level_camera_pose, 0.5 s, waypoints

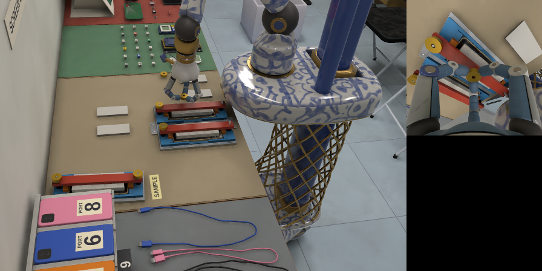R -7 824 1117, 0 100 0, 92 0 39, 21, tips 0 -19 132, 15 9 131, -16 8 131. Base. Camera 892, 4 66 75, 100 -7 0
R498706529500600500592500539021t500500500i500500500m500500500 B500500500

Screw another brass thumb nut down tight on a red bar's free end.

R498706529500600500592500538006t500503499i496498498m504498498 B485513500
